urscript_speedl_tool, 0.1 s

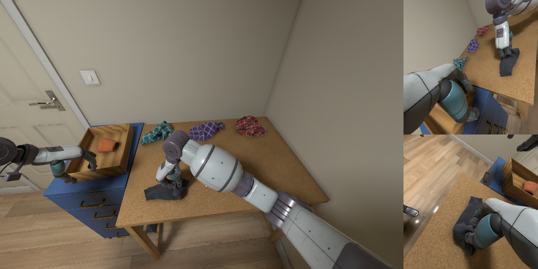R -117 646 379, 37 93 1, -93 37 0, 5, tips 24 47 152, 29 72 153, 6 73 153. L -477 515 353, 0 100 0, -56 0 -83, 50, tips 22 -23 153, 30 -93 155, 6 -93 155. Base. Head -6 41. Camera 1506, 0 66 75, 100 0 0

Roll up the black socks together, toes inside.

speedl(in_tool([0.006, 0.065, 0.008, 0.48, -0.12, -0.26]), a=5) # right
rq_move(255) # right
set_thumb([0.000, 0.000, 0.000]) # right
set_index([0.000, 0.000, 0.000]) # right
set_middle([0.000, 0.000, 0.000]) # right
speedl(in_tool([0.000, 0.000, 0.000, 0.00, 0.00, 0.00]), a=5) # left
rq_move(148) # left
set_thumb([0.000, 0.000, 0.000]) # left
set_index([0.000, 0.000, 0.000]) # left
set_middle([0.000, 0.000, 0.000]) # left
set_base([0.000, 0.000, 0.00])
set_head([0.00, 0.00])
